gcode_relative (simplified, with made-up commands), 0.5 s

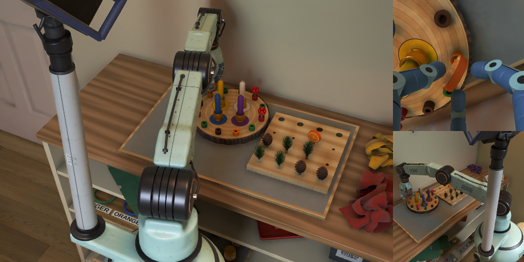R 655 220 104, -2 1 -100, 85 52 -1, 32, tips 0 -24 147, 21 12 146, -21 12 146. Base. Camera -690 -456 1258, 64 35 -68, 45 -89 -4

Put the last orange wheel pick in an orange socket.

G91 G1 X-10.4 Y-57.0 Z72.9 A-0.2 B0.1 C-5.1 S32.2
